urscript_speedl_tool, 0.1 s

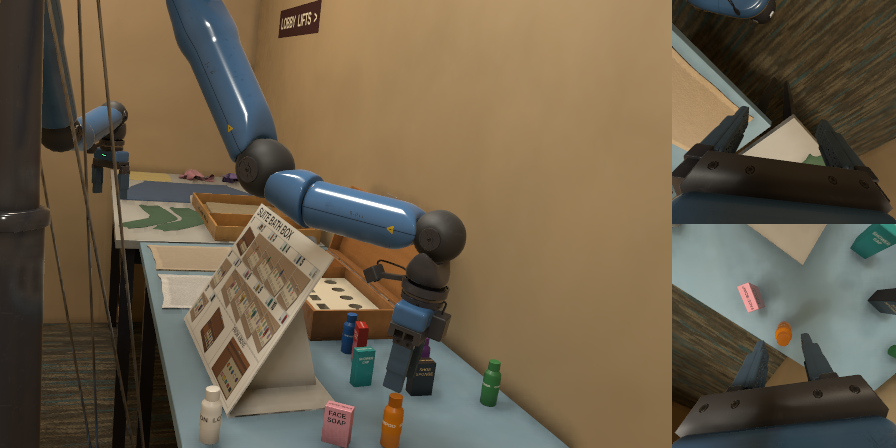R 145 408 910, -11 99 6, 43 0 90, 47. L -616 362 1850, 0 100 0, -86 0 51, 94. Base. Camera 1344, 2 20 98, 99 -11 0

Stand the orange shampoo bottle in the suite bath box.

speedl(in_tool([0.000, 0.000, 0.000, 0.00, 0.00, 0.00]), a=5) # right
rq_move(135) # right
speedl(in_tool([0.000, 0.000, 0.000, 0.00, 0.00, 0.00]), a=5) # left
rq_move(0) # left
set_base([0.000, 0.000, 0.00])
